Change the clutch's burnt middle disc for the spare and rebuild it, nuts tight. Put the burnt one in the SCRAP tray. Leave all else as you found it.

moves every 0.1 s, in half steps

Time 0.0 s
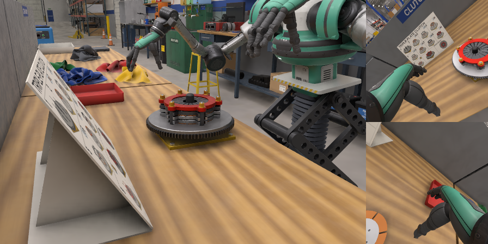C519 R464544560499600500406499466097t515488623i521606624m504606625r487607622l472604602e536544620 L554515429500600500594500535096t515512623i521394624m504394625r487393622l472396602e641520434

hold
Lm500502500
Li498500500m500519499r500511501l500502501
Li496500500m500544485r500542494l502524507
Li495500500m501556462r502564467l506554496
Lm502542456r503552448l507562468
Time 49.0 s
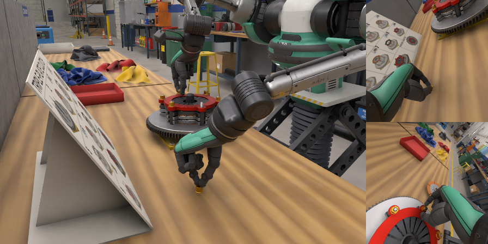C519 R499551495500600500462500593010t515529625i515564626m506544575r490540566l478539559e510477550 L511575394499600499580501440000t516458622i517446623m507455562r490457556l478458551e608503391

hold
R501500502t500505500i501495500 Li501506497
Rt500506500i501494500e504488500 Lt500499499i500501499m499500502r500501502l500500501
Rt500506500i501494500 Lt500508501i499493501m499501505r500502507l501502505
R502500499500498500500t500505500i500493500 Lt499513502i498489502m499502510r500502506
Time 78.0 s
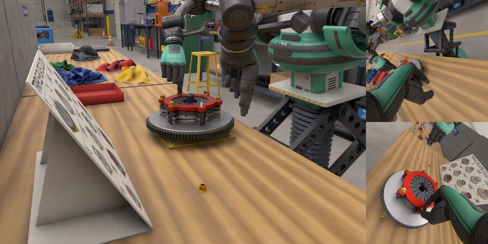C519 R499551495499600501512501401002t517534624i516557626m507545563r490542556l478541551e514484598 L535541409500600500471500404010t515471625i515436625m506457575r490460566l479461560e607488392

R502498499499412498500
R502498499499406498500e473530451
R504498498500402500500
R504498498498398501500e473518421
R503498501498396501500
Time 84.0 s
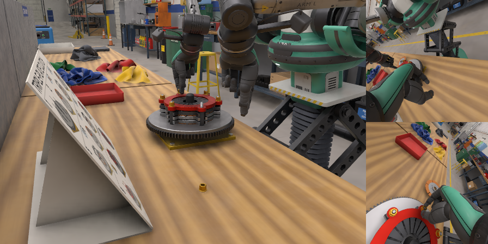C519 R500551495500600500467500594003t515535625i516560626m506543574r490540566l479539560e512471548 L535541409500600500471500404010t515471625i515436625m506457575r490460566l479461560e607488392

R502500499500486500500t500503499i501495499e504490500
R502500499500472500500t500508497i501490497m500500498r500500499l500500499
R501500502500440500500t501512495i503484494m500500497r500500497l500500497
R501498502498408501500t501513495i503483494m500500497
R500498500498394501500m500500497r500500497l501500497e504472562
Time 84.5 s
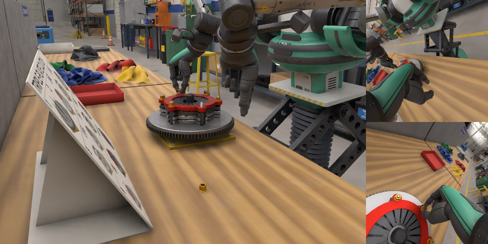C519 R500551495500600500424500565000t516537624i516559626m506544572r490540563l479539557e513468553 L535541409500600500471500404010t515471625i515436625m506457575r490460566l479461560e607488392

R500498500498392501500m500500497r500500497l501501498
R499498498498394501500m500500497l501501498e503486585
R499498498498396501500m500500497r500500497l500500498
R499498498498398501500e508504598
R499498498499402498500m500500497r500501497l500500498e506526602
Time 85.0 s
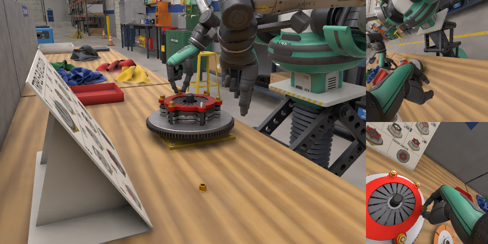C519 R499551495500600500403500475000t514536624i517559626m506544567r490540560l479540554e514465576 L535541410500600500471500404010t515471625i515436625m506457575r490460566l479461560e607488392

R499496498499408498500e505544600
R499496498498414501500t503514495m500500497r500501498l500501498e504560594
R501498497496420502500
R502498499497424499500t504515495i502486495m500501498r500501498l500501499
R502498499500426500500e507532537
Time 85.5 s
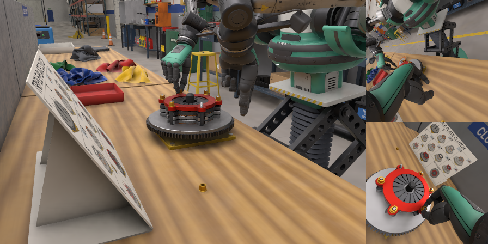C519 R499551495500600501447501415001t515535624i517558626m506544564r490541557l478541552e516476596 L535541409500600500471500404010t515471625i515436625m506457575r490460566l479461560e607488392

R501498497498428501500
R501498497497428499500m500500499r499502499l500501499
R501496497498428501500
R501498497498424501500
R502498499500420500500
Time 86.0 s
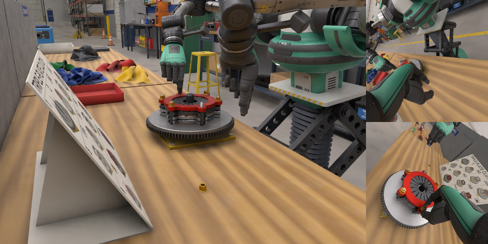C519 R499551495500600500512500401002t516535624i517558626m506545563r490543556l478542551e514485599 L535541409500600500471500404010t515471625i515436625m506457575r490460566l479461560e607488392

R502498499500412500500
R502498499500406500500e472524445
R504498498499402498500
R504498498499398498500
R504498498498394501500e476516411
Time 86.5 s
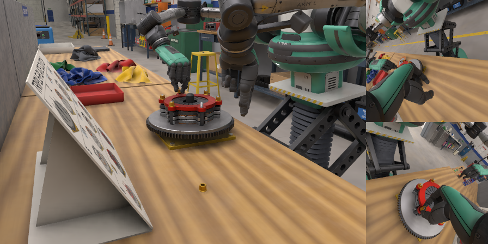C519 R499551494500600500584500446001t517535624i517558626m506545563r490543556l478542551e507493584 L535541409500600500471500404010t515471625i515436625m506457575r490460566l479461560e607488392

R504498500498392501500e482506405
R504498500501392502500e489498401
R504500500501392502500e497488403
R503500501501392502500
R504498503502390504500e506488424
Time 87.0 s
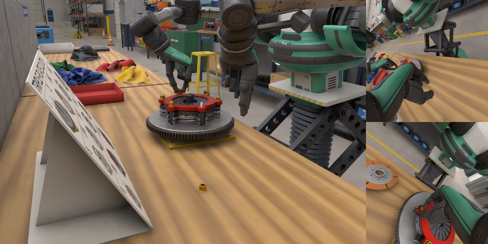C519 R500551494501600499591500541002t517535624i517558626m506545563r490543556l478542551e505493560 L535541409500600500471500404010t515471625i515436625m506457575r490460566l479461560e607487392

R504500503502390504500e510476435
R502500504502398504500e512464452
R501498502501434502500
hold
Rt499514495
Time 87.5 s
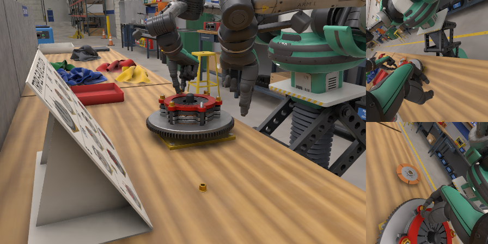C519 R500551494502600499553500585001t518535624i517558626m506545563r490543556l478542551e507488550 L535541409500600500471500404010t515471625i515436625m506457575r490460566l479461560e607488392

R499500503502500504500
Rt499511496i501489496
Rt500504499i500496499
R498498501500504500500t501500500i500501500
R498498501500514500500t501499500i500502500
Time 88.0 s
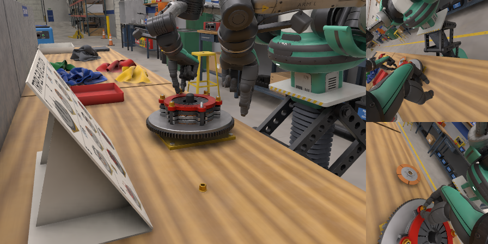C519 R500550495501600500555500584004t517534625i517560626m506545563r490543556l478542551e507488550 L535541409500600500471500404010t515471625i515436625m506457575r490460566l479461560e607488392

R498500501500528500500t501498500i500502500
R498500501501560502500t501498500i500502500e496502523
R498500501501590502500t501496500i500504500
R498498501500604500500t500497500e493506561
R499498503499608498500t499498500i499502500m500499503r500498502l500499502
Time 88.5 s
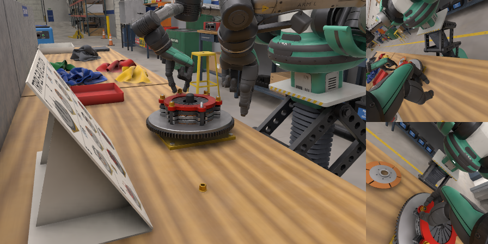C519 R500551494499600500595500530010t518530625i517564626m506545563r490543556l478542551e506490557 L535541409500600500471500404010t515471625i515436625m506457575r490460566l479461560e607488392

R499498503500608500500t498500500m500500506r500499504l500499503e498496583
R499500503500608500500t498500500m500499508r500498507l501498506
R498498501499608498500t498500500l501499503e512492601
R500498500499608498500m500501503r500500504
R501498502500606500500t499500500i499500499m500500502r500500502l500500502e525480591
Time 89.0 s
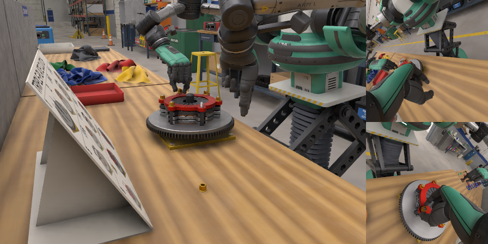C519 R500551495500600501577501437010t516530625i516564626m506544571r490541563l478540556e507488580 L535541409500600500471500404010t515471625i515436625m506457575r490460566l479461560e607488392

R501498502498604501500m500500502r500500502
R501498502498602501500m500500502r500500502e535466572 Le500498500
R502498499498598501500m500500502r500500502l500500502
R502496499498586501500e531442526
R504498498498574501500r500499501e529426502
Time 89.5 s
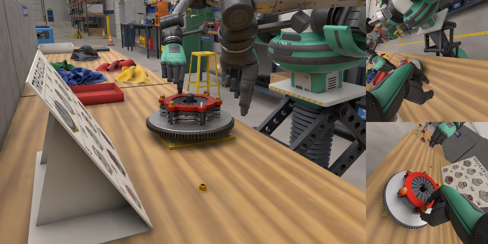C519 R499551495500600501502501400010t515530625i515564625m506544574r490541566l478540559e515478596 L535541409500600500471500404010t515471625i515436625m506457575r490460566l479461560e607488392

R502498499498566501500l501499501
R503498501500562500500e525430479
R503500501502558499500e513460479
R503502501502560499500e498498492
R500500500500572500500e483528498
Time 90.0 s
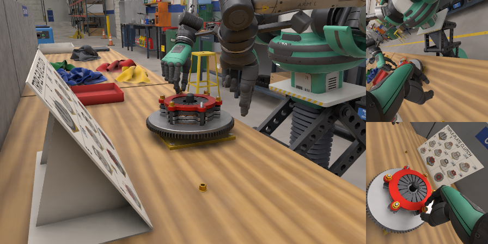C519 R500551495501600501448501415010t515530625i515564625m506544574r490540566l479539560e519465592 L535541409500600500471500404010t515471625i515436625m506457575r490460566l479461560e607488392

R498498501500584500500e472546486
R498498501501594502500e467534461
R500500500501600502500
R503500496500602500500e479488404
R503502496502604499500
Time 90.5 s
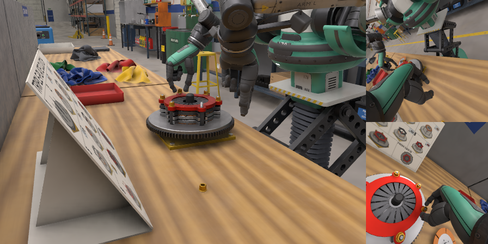C519 R499551495500600499401500486010t515530625i515564625m506544574r490540566l479539560e512470580 L535541409500600500471500404010t515471625i515436625m506457575r490460566l479461560e607487392

R502500499504606498500e489492394
R503500501504608498500
R503500501504608498500e501502403
R503502501504608498500
R503500501504608498500e503514432
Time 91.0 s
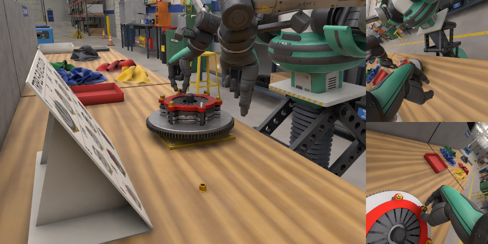C519 R499551495500600499434500575010t515530625i515564625m506544574r490540566l479539560e511470556 L535541409500600500471500404010t515471625i515436625m506457575r490460566l479461560e607488392

R504500500504604498500e509504442
R503500501502568499500e511494462
R502498499501528497500
R503500501
hold
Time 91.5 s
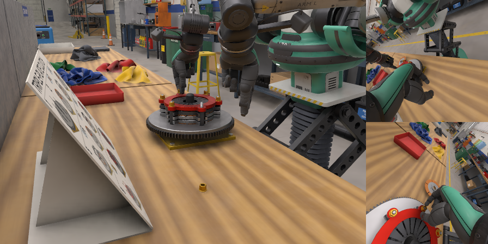C519 R500550495500600500469500595010t515530625i515564625m506544574r490540566l479539560e513471547 L535541409500600500471500404010t515471625i515436625m506457575r490460566l479461560e607488392

Rt499503500i500499500
R500500500500498500500t499506500i500496500
hold
R501500502500496500500t500505500i500496500
R501500502500494500500t500505500i500496500
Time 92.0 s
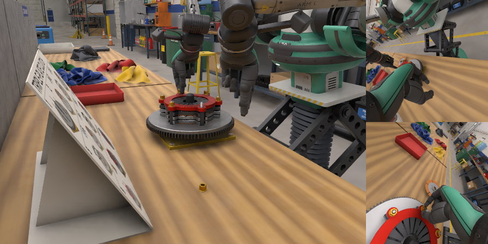C519 R500551495500600500467500594003t515535625i515561625m506544574r490540566l479539560e513471548 L535541409500600500471500404010t515471625i515436625m506457575r490460566l479461560e607488392

R500498500500486500500t500503499i500498499
R502498499500474500500t501508497i501493498m500500499r500500498l500500499
R503500501498444501500t502513495i502488496m500500497r500500497l501500497
R501498502498412501500t501514495i502486495e504474541
R499498503498396501500m500500497r500500497l501501497
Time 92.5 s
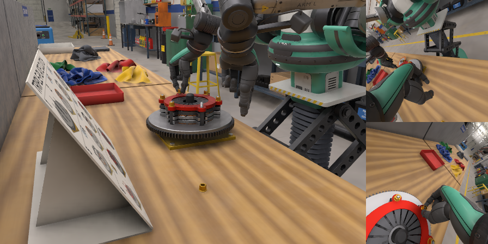C519 R500551495500600500425500567000t515537624i516560625m506544571r490540563l479539557e513468553 L535541409500600500471500404010t515471625i515436625m506457575r490460566l479461560e607488392

R498498501498392501500m500500497r500500497l501500497e504478573
R498498501498394501500m500500497
R498498501498396501500m500500497r500500497l500500498e506494593
R497498499498398501500
R499498498498402501500t502514495m500500497r500501497l500501498
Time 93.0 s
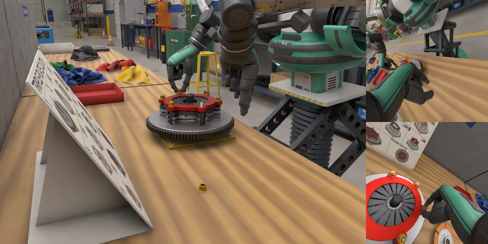C519 R500551495500600500403500477000t514537624i516559625m507544568r490540559l479540554e514465575 L535541409500600500471500404010t515471625i515436625m506457575r490460566l479461560e607487392

R499496498498408501500e506540597
R499496498498412501500e506554590
R499498498498418501500m500500497r500501498l500501499e508554576
R499498498497424499500
R499498498499426498500e506536536
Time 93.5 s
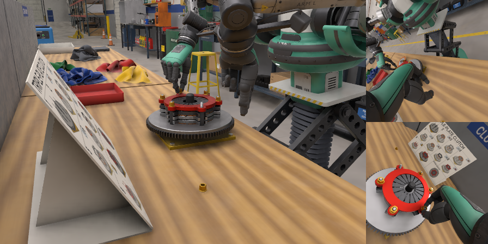C519 R499551495500600501446501416000t514536624i516559625m507544564r490541557l478541552e516476596 L535541410500600500471500404010t515471625i515436625m506457575r490460566l479461560e607488392

R499498498498428501500m500501499r500501499l500501499
R499498498498428501500
R501496497498428501500
R501498497498424501500r499502499
R501498497498420501500
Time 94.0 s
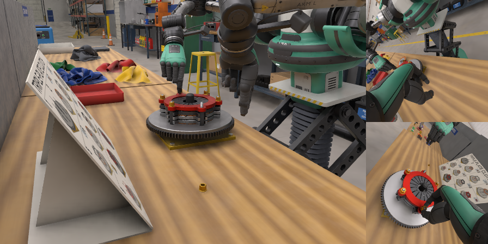C519 R499551495500600500510500401001t515536624i516559625m507545563r490543556l478542551e514485599 L535541409500600500471500404010t515471625i515436625m506457575r490460566l479461560e607488392

R501498497500414500500
R501498497500408500500e471530447
R504498498500402500500
R504498498500396500500e471518418
R504500498502394499500
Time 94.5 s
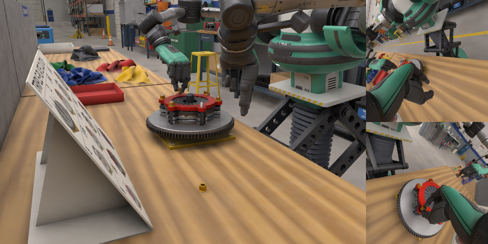C519 R499550494499600499583500444001t515536624i516559625m507545563r490543555l478542551e507493585 L535541409500600500471500404010t515471625i515436625m506457575r490460566l479461560e607488392

R504502500502392499500e480504397
R504504500503390501500
R504502500501388502500e495492400
R505502502503390501500
R505498502504390503500e507486421
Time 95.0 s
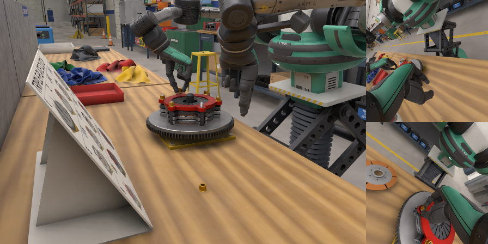C519 R500551494501600498592500539001t515536624i516559625m507545563r490543555l478542551e505493561 L535541409500600500471500404010t515471625i515436625m506457575r490460566l479461560e607487392

R504498503502388504500e510474431
R504498503502394504500e513464449
R502496504504430503500
R502494504504470503500
hold
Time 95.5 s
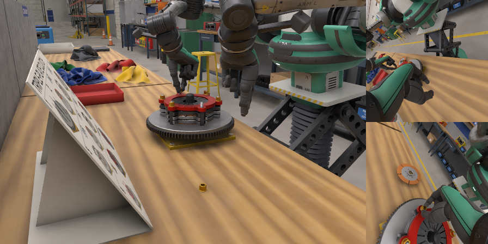C519 R500550495501600499553501585001t516536624i516559625m507545563r490543555l478542551e507488550 L535541409500600500471500404010t515471625i515436625m506457575r490460566l479461560e607487392

hold
hold
hold
R501498502
R501496502 L500498504t500502500i500498500
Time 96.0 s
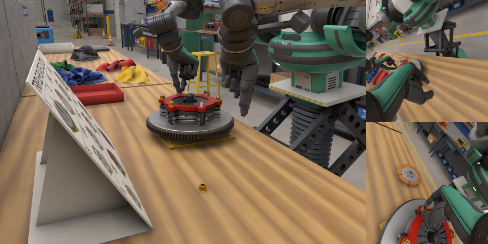C519 R500550495500600500552500585001t515536624i516559625m507545563r490543555l478542551e507487550 L535541409500600500471500404010t515471625i515436625m506457575r490460566l479461560e607487392

R501486502 L497498524
R499472503500504500500 L496498550
R490462508500518500500e498494505 L492498577e489492504
R481460515500536500500e499484519 L490498594e480488504
R468474525500558500500e497488531 L488498603502500499500e475488509
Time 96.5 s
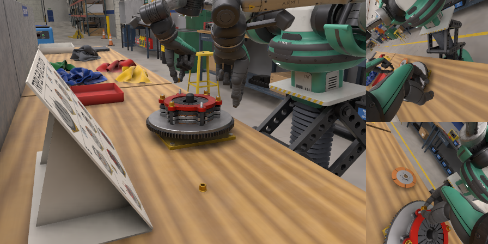C519 R497542497500600500567500574001t515536624i516559625m507545563r490543555l478542551e507485552 L533541427500600499470499405012t515473625i516434625m506457575r490460566l479461560e604486393

R457492530502576499500e494504542 L488498603e471490509
R449498533502588499500e493512554 L486494604e465486510
R447500536500592500500e494510560 L489498604500502500500e460488518
R448498538500594500500e498506567 L489498600e457488521
R450498537500594500500e501504572 L489496593e458486519
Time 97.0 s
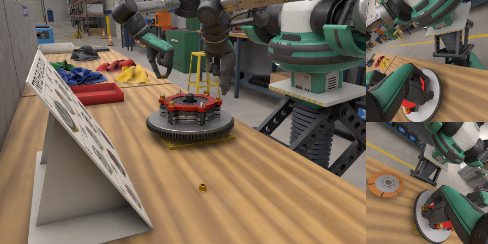C519 R484542506500600501600500501001t515536624i516559625m507545563r490543555l478542551e506486566 L530540454501600499469499405012t515473625i516434625m506457575r490460566l479461560e594482396

R449500535500594500500e506504577 L491496583e461488517
R449500535500594500500e512502580 L492498573e465492519
R449498535500594500500e518500582 L494498560e470494516
R451498536498592501500e522500581 L496498550e476498515
R450498537499592503500e528498580 L494498540e481494515
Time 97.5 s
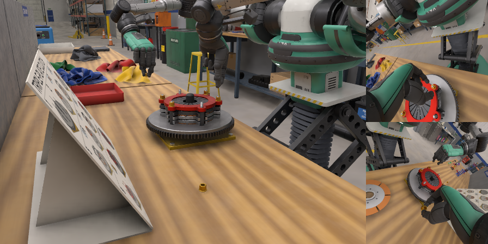C519 R470542515500600500565500424001t515536624i516559625m507545563r490543555l478542551e509487587 L528540471501600499469500405012t515473625i516434625m506457575r490460566l479461560e585480402

R450500537501594502500e530498575 L498500529
R449500535500594500500e531496568 L499500514
R452502533500590500500e535494559
R464534527501572502500e524504544 L500500500
R476564518499548503500e512510525
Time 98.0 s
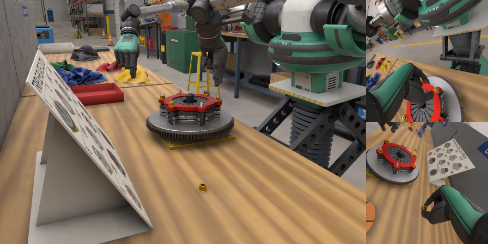C519 R458546523501600500494500400001t515536624i516559625m507545563r490543555l478542551e516487603 L528540474500600500469500405012t515473625i516434625m506457575r490460566l479461560e583479403

R489584509501524502500
R496584502
R500576500
R500566500
R503556501
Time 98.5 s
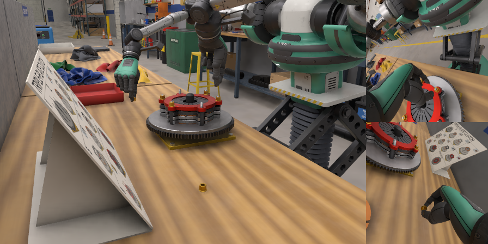C519 R457567524501600500488501401001t515536624i516559625m507545563r490543555l478542551e515493603 L527540473500600500469500405012t515473625i516434625m506457575r490460566l479461560e583479403

R503546501
R500536500e496506493
R500528500
R502516499
hold
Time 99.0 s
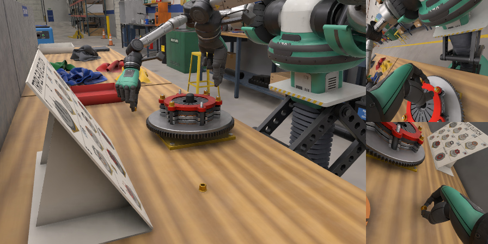C519 R457574524500600500488500401001t515536624i516559625m507545563r490543555l478542551e514496601 L527540473500600500469500405012t515473625i516434625m506457575r490460566l479461560e583479403

hold
R500498500
hold
Rt500514495
R500500500 L500500500500510500500
R500504500 L501502502500528500500
R500508500 L501506502500548500500
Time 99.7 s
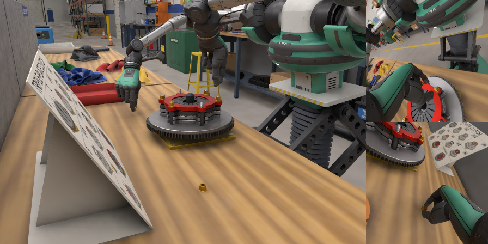C519 R457574524500600500488500401000t514537624i516559625m507545563r490543555l478542551e514496601 L528540473500600500461500408012t515473625i516434625m506457575r490460566l479461560e581480404

R500510500 L501510502500564500500e452510533
R501510502 L501510502500574500500e447510541
R501510502 L502510504500578500500e449508544
R501508502t503514495 L502510504498578501500e453504547
L501508502498572501500e460504543
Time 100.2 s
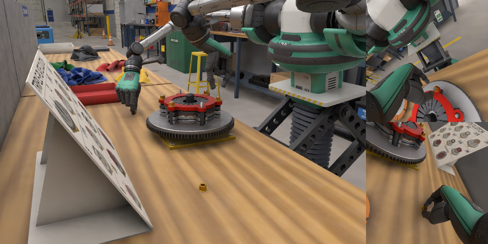C519 R457577524500600500488500401000t513537624i516559625m507545563r490543555l478542551e514497600 L528543474500600500413500451012t515473625i516434625m506457575r490460566l479461560e568482414

L501508502498564501500e465504540
L503508501500558500500e473502533
L501504502500550500500
L501506502498542501500
L500502500498534501500
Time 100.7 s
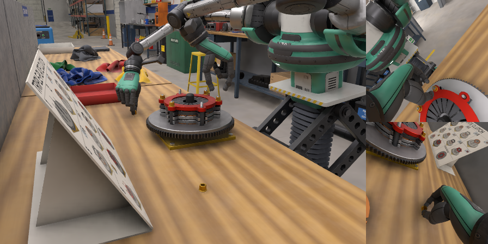C519 R457577524500600500488500401000t514537624i516559625m507545563r490543555l478542551e514497600 L528545474500600500400500500012t515473625i516434625m506457575r490460566l479461560e562483422

L502502499498526501500
L502502499500516500500
L501502502500508500500
hold
R500500500
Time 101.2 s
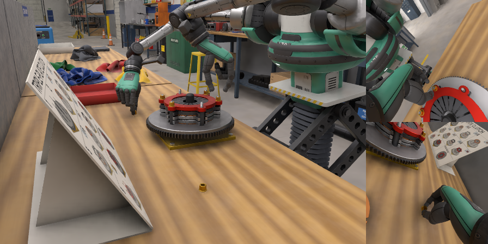C519 R457577524500600500488500401000t514537624i516559625m507545563r490543555l478542551e514497600 L528545474500600500401500514012t515473625i516434625m506457575r490460566l479461560e560484424

hold
Rt502508498i501493498 L500506500
Rt500501500i500499500 L499520498e498504501
Rt500499500i500501500 L499530498e496508502
Rt500499500i500502500 L500526500
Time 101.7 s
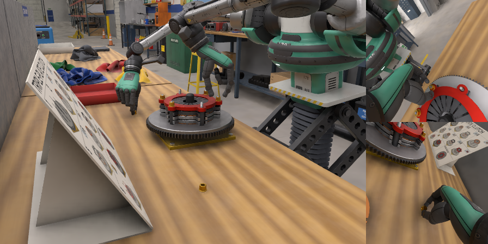C519 R457577524500600500488500401003t514535624i516561625m507545563r490543555l478542551e514497600 L528550474500600500401500514012t515473625i516434625m506457575r490460566l479461560e560485424

Rt500498500i500502500 L500516500
Rt500497500i500503500 L500508500
Rt500495500i500504500
hold
R500492500t500496500i499503500
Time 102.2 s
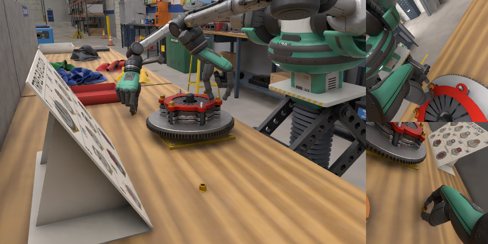C519 R457577524500600500488500401009t514531624i516565625m507545563r490543555l478542551e514497600 L528551474500600500401500514012t515473625i516434625m506457575r490460566l479461560e560486424

R500476500i499502500
R500462500t500498500i499500500m500499503r500498502l500499502
R500452500t501499500i500499500m500499506r500499504l500499503
R502454499r500498507l501498506
R501462497l500499504
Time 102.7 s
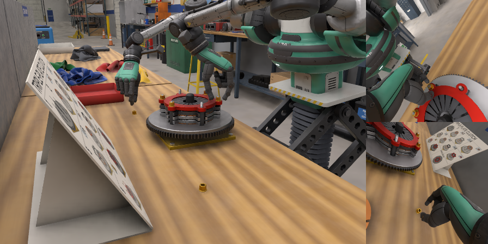C519 R457567524500600500488500401011t515529624i515566625m507544568r490541561l478540555e515494602 L528551474500600500401500514012t515472625i516434625m506457575r490460566l479461560e560486424

R500476500m500498504
R500488500m500499504r500500502l500500502
Rr500500502
Rm499500502r500500502
Rm499501502r500500502l501500501
R500486500t500501500r500499502l501499502e503488501 Lt500494500i500504500
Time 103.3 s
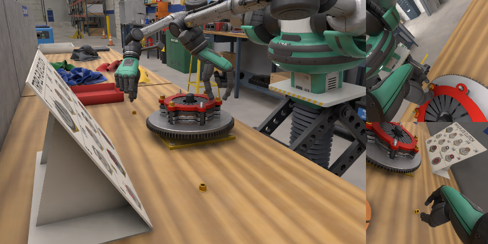C519 R457565524500600500488500401011t515529624i515565625m506543573r490541565l478540558e515493603 L528551474500600500401500514012t515472625i516434625m506457575r490460566l479461560e560486424

R500460500t501506499i501495499m500501500r500499500l501499501e504482503 L499498498
R500432500t500501500i500499500m500501501r500500501e508472507 L499500498500498500500t500494500i500504500
R502414499t501505499i501495499m500500499r500500499l500500499 Lt500495500i500504500
R504408503500506500500t500497501i499502501m500500501r500500501l500500501 L502500499500498500500t500495500i500504500
R509422509500516500500 L502500499500496500500t500495500i500505500
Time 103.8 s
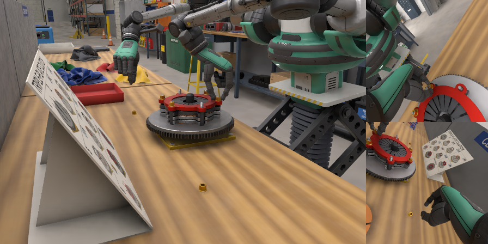C519 R457547524500600500486500401005t515533624i516562625m506543573r490540566l479539559e518487605 L527551474500600500401500513003t515465625i516439626m506457575r490460566l479461560e560486424

R517450514500526500500i499502501l500500501 L500500500500492500500t500498499i500502499
R521478518500532500500 L500500500499484498500t501492497i501507498m500500498r500500499l500499499
R522494520501534497500 L500500500499474498500t501487495i502512495m500500497r500500497l500500497
R524498519501536497500e528510535 L500500500500464500500t502485495i502514495l501500497
R523498517500536500500e529520536 L500498500501450502500m500500497r500500497l501500497
